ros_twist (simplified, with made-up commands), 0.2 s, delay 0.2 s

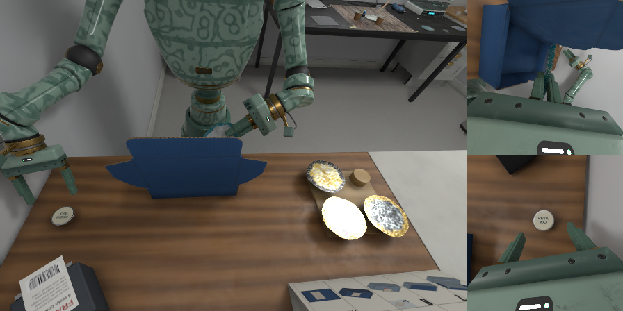R 602 -355 873, 49 17 -85, 33 -94 1, 84. L 453 100 976, 29 -80 -52, 12 -51 85, 8. Base. Camera 854 72 1395, -61 7 -79, 0 100 8

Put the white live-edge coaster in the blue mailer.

right_twist: {linear: {x: 0.000, y: 0.000, z: 0.000}, angular: {x: 0.00, y: 0.00, z: 0.00}}
right_gripper: {position: 0.084}
left_twist: {linear: {x: 0.074, y: -0.229, z: -0.150}, angular: {x: 0.44, y: 0.22, z: -0.26}}
left_gripper: {position: 0.007}
cmd_vel: {linear: {x: 0.000, y: 0.000}, angular: {z: 0.00}}
